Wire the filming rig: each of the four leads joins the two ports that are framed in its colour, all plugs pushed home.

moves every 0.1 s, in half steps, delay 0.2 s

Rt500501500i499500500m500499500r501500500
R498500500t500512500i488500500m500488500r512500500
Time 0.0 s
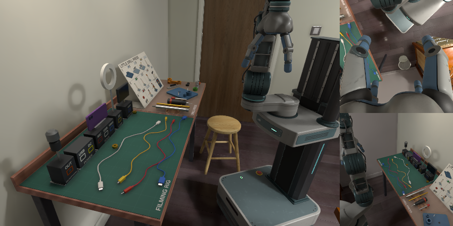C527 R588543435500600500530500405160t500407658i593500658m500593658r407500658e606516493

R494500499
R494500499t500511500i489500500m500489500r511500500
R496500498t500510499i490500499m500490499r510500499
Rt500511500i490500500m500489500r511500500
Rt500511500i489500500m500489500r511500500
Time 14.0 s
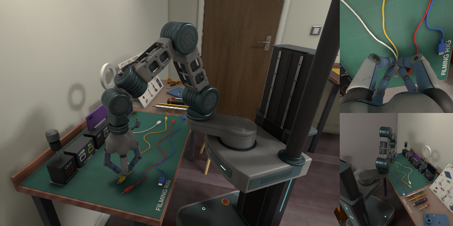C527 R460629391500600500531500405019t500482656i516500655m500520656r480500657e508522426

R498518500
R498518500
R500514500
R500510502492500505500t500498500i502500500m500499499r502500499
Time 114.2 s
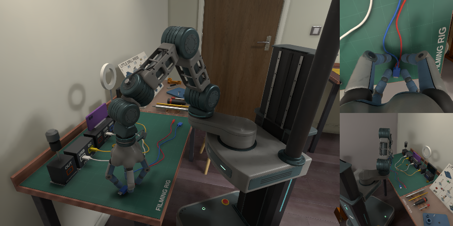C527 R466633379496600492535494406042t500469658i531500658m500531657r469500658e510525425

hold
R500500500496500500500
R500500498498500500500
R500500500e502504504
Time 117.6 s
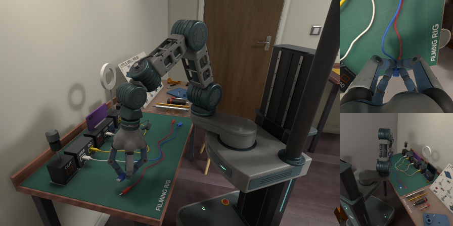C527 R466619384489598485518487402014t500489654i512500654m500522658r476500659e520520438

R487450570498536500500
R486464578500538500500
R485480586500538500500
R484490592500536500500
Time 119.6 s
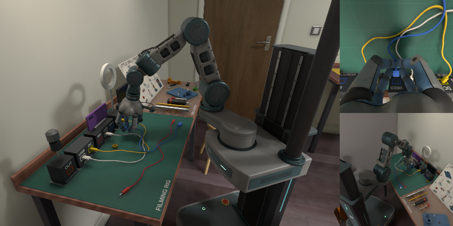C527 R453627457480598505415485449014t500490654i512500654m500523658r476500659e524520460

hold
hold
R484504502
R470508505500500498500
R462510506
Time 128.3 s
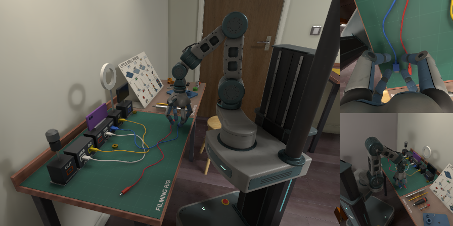C527 R512631480499600498462502593044t500468658i531500658m500531657r469500658e563516471

R500518500t500513500i488500500m500488500r513500500
R500510500m500488500
Rt500506499i493500499m500495500r506500499
R498504498i497500498m500497498r504500498
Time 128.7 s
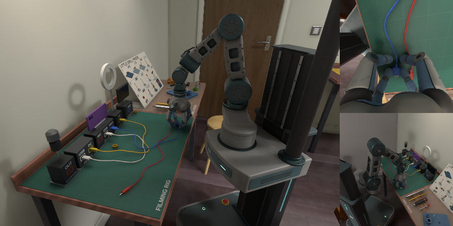C527 R512635480500600498460502592027t500479658i522500658m500524658r475500658e561518472

Rt500502497i494500496m500492495r509500495
Rt500504497i492500495m500489494r512500494
Rt500504498
Rm500490496
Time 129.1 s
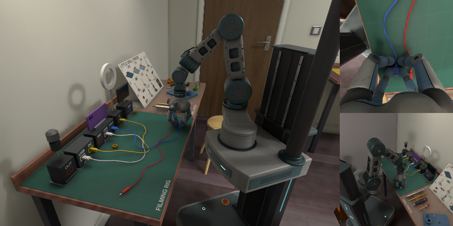C527 R512635480500600498460502592022t500482655i516500655m500523657r476500657e561518472

R500500500
hold
hold
hold
hold
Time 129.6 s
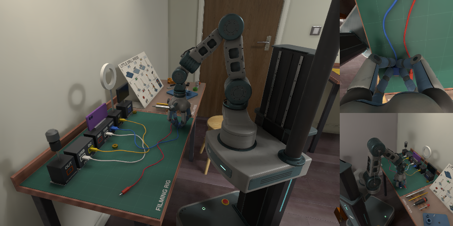C527 R512635480499600498460502592020t500484655i512500653m500523657r476500657e561518472

R500498500
hold
R500496500
R500490500
R500486500
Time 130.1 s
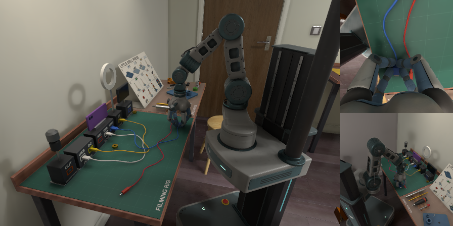C527 R512635480499600498460502592020t500484655i512500653m500523657r476500657e561517472

R500480500
R500476500
R500484500
R500494500
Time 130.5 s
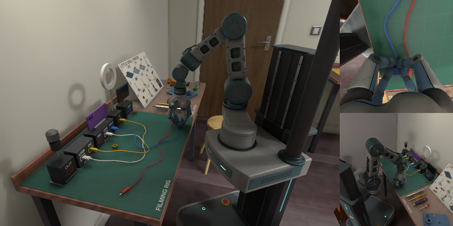C527 R512631480499600498460502592020t500484655i512500653m500523657r476500657e565517471

hold
hold
hold
hold
hold
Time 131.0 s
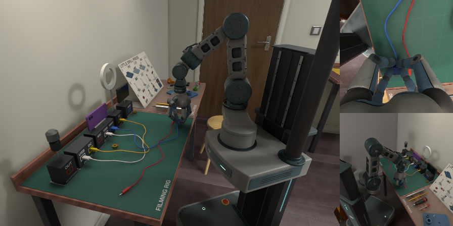C527 R512630480499600498460502592020t500484655i512500653m500523657r476500657e565517471

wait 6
R495500509
R490500517502498500500
R483500528502496500500
R478498535502496500500
R478500539502496500500
R478502535502496500500
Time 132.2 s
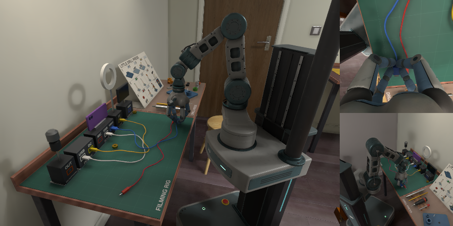C527 R510630485499600498458501591020t500484655i512500653m500523657r476500657e562517473

R480506522502498500500
R485510510502498500500
R492512501t500496501i505500502m500494497r507500497
R498512496502500500500t500490502i513500504m500502499r499500499
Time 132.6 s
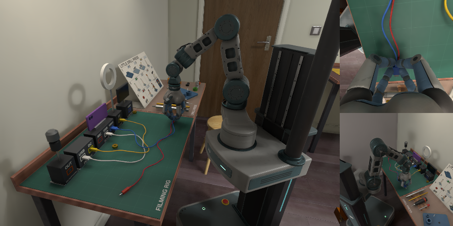C527 R505631491500600499456501590020t500485655i512500653m500523657r476500657e557518475

Rt500486502i518500504m500507500r494500500
R500502498t500489502i515500504m500507501r493500501
Ri509500502m500506501r494500501
Rm500503501
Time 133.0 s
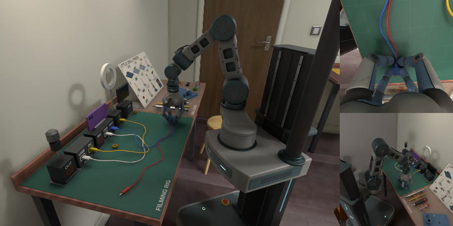C527 R505633490500600500456500590034t500474657i524500656m500527657r473500657e555519475

Rm500501500r499500500
hold
hold
R498500500500496500500
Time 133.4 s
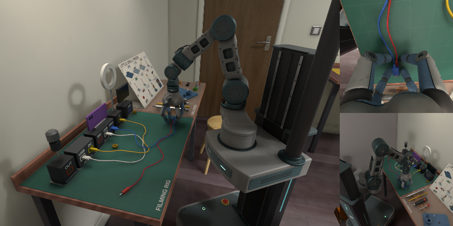C527 R505633490500600500456500590042t500470657i530500658m500531658r469500658e555519475

R496500500500494500500
R496500502500494500500
R498500502500494500500
R498500500
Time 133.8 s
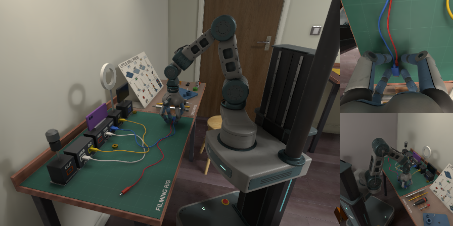C527 R504633490500600500454500589042t500470657i530500658m500531657r469500658e555519475

hold
hold
hold
R502500496508496499500
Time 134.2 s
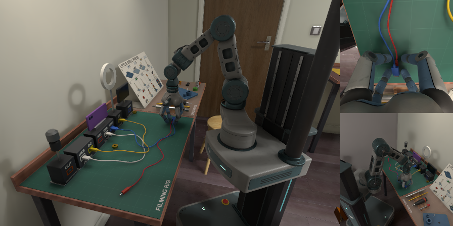C527 R504633491500600500452500588042t500470657i530500658m500531657r469500658e554519475

R503502492516492496500e502504486
R502504486521490494500e494506481
R503504488523492493500e486500477
R499504492516494496500
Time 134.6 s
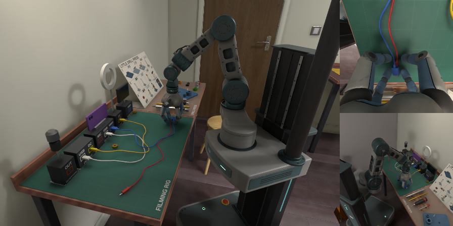C527 R504633490502600508448494585042t500470657i530500658m500531657r469500658e554519472

hold
R502500500502500500500
hold
hold
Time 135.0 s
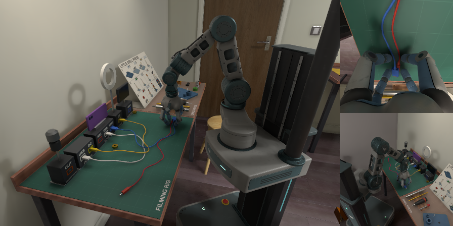C527 R505634489504599517445488583042t500470657i530500658m500531657r469500658e553519470

hold
R502500502t500505500i495500500m500495500r505500500
R504500502
R504500502t500505500i495500500m500495500r505500500
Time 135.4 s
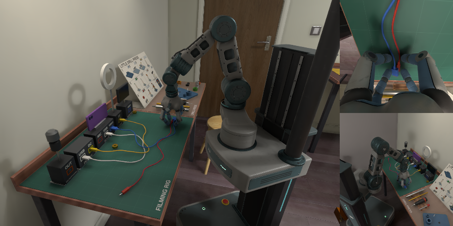C527 R504634489504598517445487583042t500470657i530500658m500531657r469500658e553519470

R504500502t500504500i495500500m500495500r506500500
Rt500502499i497500499m500497499r503500499
Rt500505498i492500497m500493497r508500497
Rt500502499i497500499m500498499r503500499
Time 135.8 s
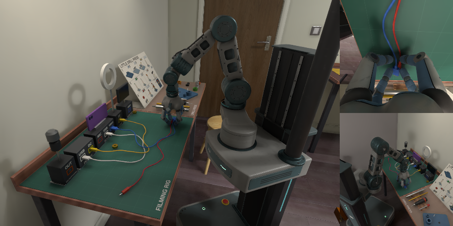C527 R505634489504598517445487583030t500476658i524500658m500525657r475500658e553519470

Rt500504499i494500498m500494498r506500498
Rt500505498i492500497m500492497r508500497
Rt500506498i491500496m500491496r509500496
Rt500497502i505500502m500504502r496500502
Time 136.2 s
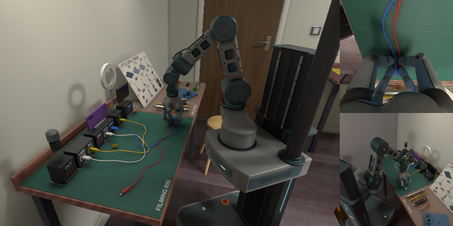C527 R505634489504598517445487583021t500480656i519500656m500520656r481500656e553519470

Rm500506504r493500504
R500502500m500508504r491500504
Rm500504502r496500502
Rt500499500i505500502r499500500
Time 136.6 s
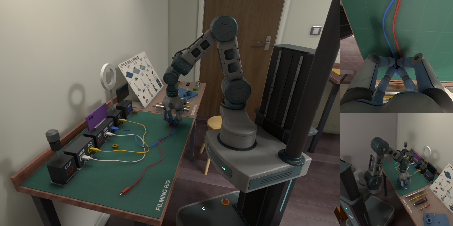C527 R505634489504598517445487583022t500479657i519500656m500520656r479500657e553519470

Rm500502501
Rt500495500i510500502m500506501r496500499
R502498498494500501500t500491500i517500503m500513501r492500500
R506494495486500501500i519500502m500513500r492500500
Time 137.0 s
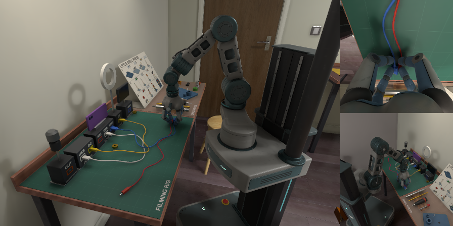C527 R505634489504598518445487583026t500478657i520500656m500523657r477500658e553519470

R508492495482500504500i515500501m500507500
R508492495484500504500t500498500i505500500m500500499
R508494495486500503500i497500500
R508494495486500503500i494500499
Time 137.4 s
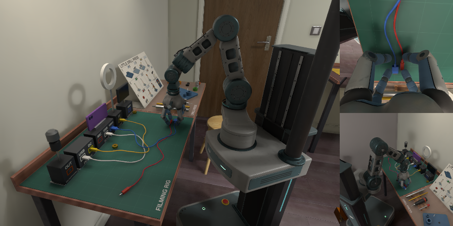C527 R506633488502600508446494584046t500469657i538500658m500534658r469500658e557518472

R510498497488500503500i494500499
R510502497492500501500m500499500
R508506499494500501500
R506506499
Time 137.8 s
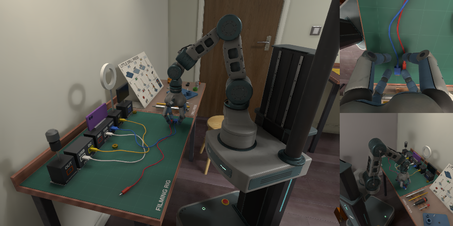C527 R508632487500600500446500584045t500469657i533500658m500532657r469500658e560518473

hold
hold
R500502500
hold
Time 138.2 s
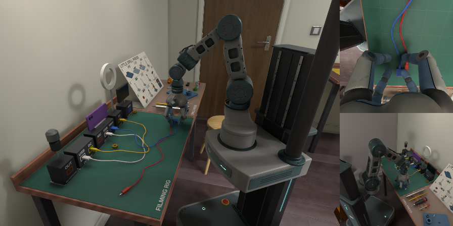C527 R509633487499600498446501584044t500469657i532500657m500532657r469500658e560518474

hold
R502502500
R504502500
R508504497
R510502497
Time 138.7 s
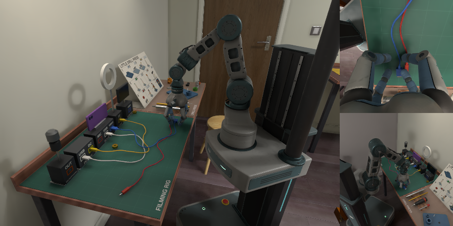C527 R509633487499600498446501584044t500469657i532500657m500531657r469500658e561518474

R514502497
R516500496
R514500497
R512500499
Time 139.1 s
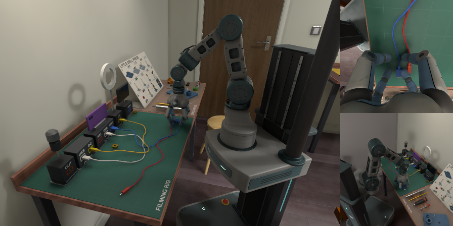C527 R512634486499600498446501584044t500469657i532500657m500532657r469500658e562518473

R508496499
R504490502
R496486504
R493484507
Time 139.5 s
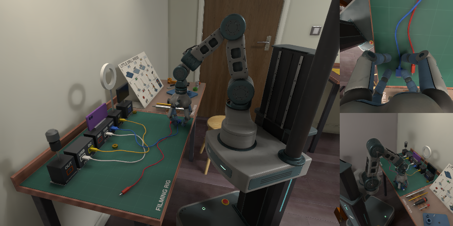C527 R514633486499600498445501584044t500469657i532500657m500532657r469500658e565517473

R494490505
R498496502
hold
hold
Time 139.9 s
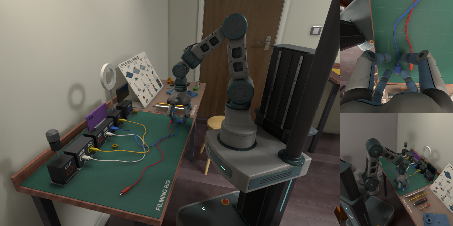C527 R513630487499600498446501584044t500469657i532500657m500532657r469500658e565517473

R496502502500504500500
R494506505500510500500
R493510507500512500500
R495516507500510500500
R496520504500506500500
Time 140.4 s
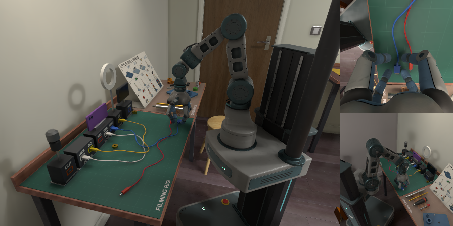C527 R512631487499600498449502586044t500469657i532500657m500532657r469500658e563518473

R498520502t500506500i494500500m500495500r507500500
R500514500t500512500i488500500m500488500r513500500
R500508500t500512500
R500504498t500502499i497500499m500497499r504500499
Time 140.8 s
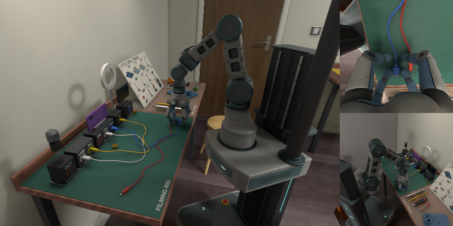C527 R512635488499600498453502588039t500471658i529500657m500530657r471500658e560518474

Rt500501498i496500497m500495497r508500496
R498504496t500502497i494500496m500491495r512500494
hold
Rm500492496
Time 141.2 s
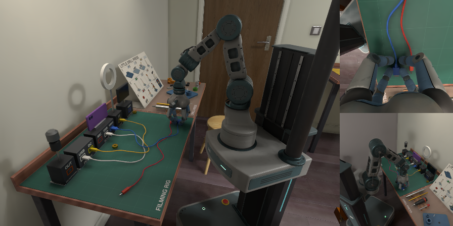C527 R512635488500600498453501588027t500478656i521500656m500524657r475500658e560519474

hold
hold
hold
hold
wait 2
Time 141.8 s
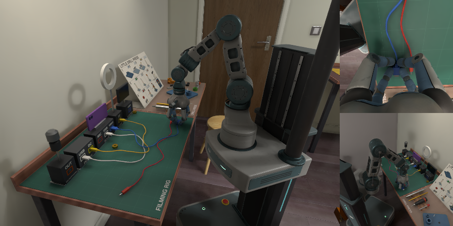C527 R512635488499600498453502588023t500481654i516500653m500524656r477500657e560519474

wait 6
R500500500
R500498500
R500494500
R498488500
R494482501500496500500
R482478504502494500500
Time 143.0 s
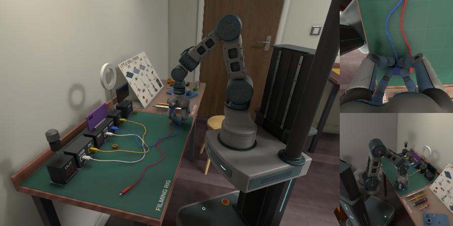C527 R512635488499600498452502588023t500481654i516500653m500524656r477500657e561518474

R472478505502492500500
R461486508502490500500
R455496509502490500500
R454502507502492500500
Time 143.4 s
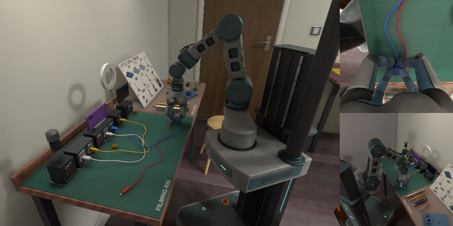C527 R508630489499600499448501586023t500481654i516500653m500524656r477500657e559518474

R464504506502492500500
R488508499
R509510493
R515510494
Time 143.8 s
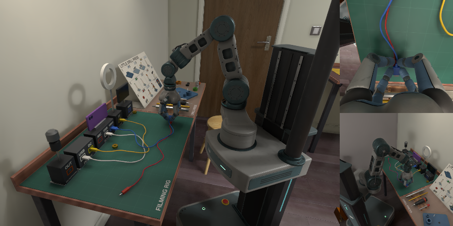C527 R499631490500600500443500582023t500481654i516500653m500524656r477500657e553519475

R508508497r509500496
R502508498t500498501i503500501m500495498r506500497
Rt500494502i508500503m500500499r500500499
Rt500491503i511500504m500503501r496500501
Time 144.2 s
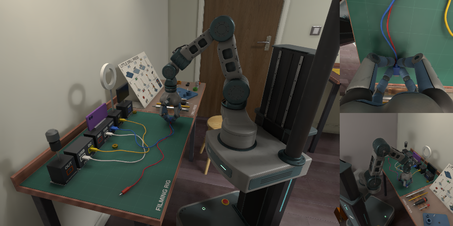C527 R501633489500600500443500582023t500481654i516500653m500524656r477500657e553519475

Ri510500503m500503501r496500501
Ri506500502m500503501r496500501
hold
R500504498506500497500
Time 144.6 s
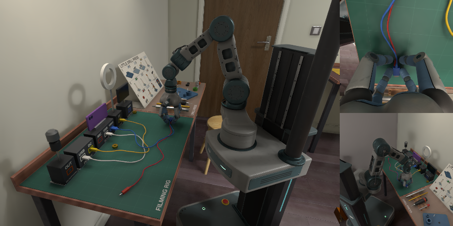C527 R501633489500600500443500582034t500473657i526500657m500527657r474500657e553519475

R500504498510500497500r499500500
R498502496508500499500r501500500
R500500500504500500500m500499500r501500500
hold
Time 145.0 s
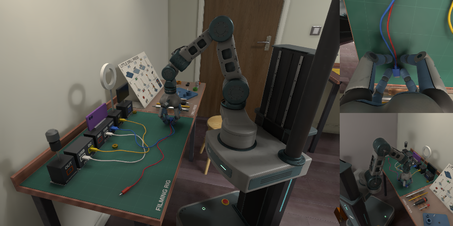C527 R501634489501600504443497582036t500472658i527500658m500528657r471500658e552519474

hold
R502502496504496500500
R501502494506490499500
R501504494510488499500
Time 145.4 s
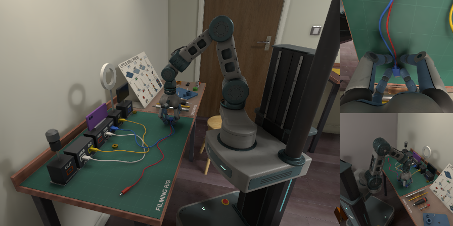C527 R501634489501600506443496582036t500472658i527500658m500528657r472500658e552519473

R501504494512488499500
R501504492512490499500
R501502492512492499500
hold
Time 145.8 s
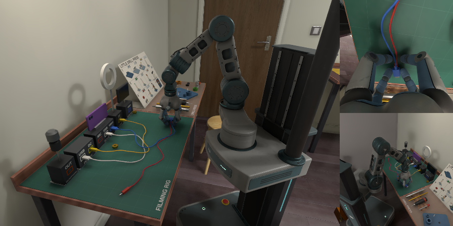C527 R502634488501599513436491576036t500472658i527500658m500528657r472500658e551519471

hold
hold
R500502498500498500500t500497500i503500500m500502500r498500500
R502500496t500496500i504500500
